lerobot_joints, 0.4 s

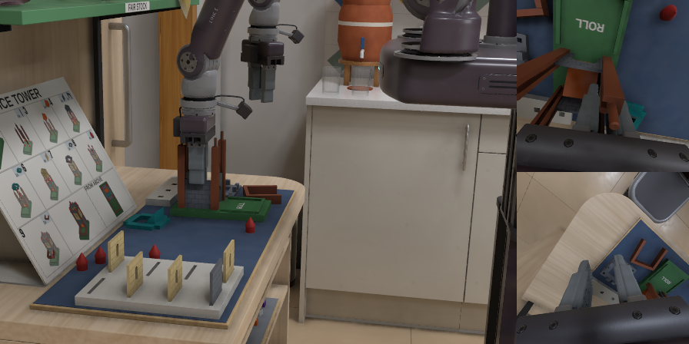R joints 8 14 51 86 0 29 -57, 420 -238 208, 1 0 -100, -76 65 -1, 32. L joints -17 56 24 74 0 26 20, 487 55 90, 0 0 -100, -5 100 0, 15. Torso joints 897. Base. Camera 112 1452 467, 18 -95 -25, -98 -19 2
{"right_j1.pos": 7.7, "right_j2.pos": 13.8, "right_j3.pos": 50.6, "right_j4.pos": 86.2, "right_j5.pos": -0.1, "right_j6.pos": 28.7, "right_j7.pos": -57.4, "right_grip.pos": 34, "left_j1.pos": -17.5, "left_j2.pos": 56.2, "left_j3.pos": 23.9, "left_j4.pos": 73.6, "left_j5.pos": -0.3, "left_j6.pos": 26.3, "left_j7.pos": 20.3, "left_grip.pos": 16, "t1.pos": 896.8, "forward.pos": 0.0, "left.pos": 0.0, "turn_left.pos": 0.0}

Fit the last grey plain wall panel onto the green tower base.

{"right_j1.pos": 7.7, "right_j2.pos": 13.8, "right_j3.pos": 50.6, "right_j4.pos": 86.3, "right_j5.pos": -0.1, "right_j6.pos": 28.7, "right_j7.pos": -57.4, "right_grip.pos": 34, "left_j1.pos": -17.5, "left_j2.pos": 53.6, "left_j3.pos": 23.9, "left_j4.pos": 75.2, "left_j5.pos": -0.3, "left_j6.pos": 27.3, "left_j7.pos": 20.4, "left_grip.pos": 17, "t1.pos": 896.9, "forward.pos": 0.0, "left.pos": 0.0, "turn_left.pos": 0.0}
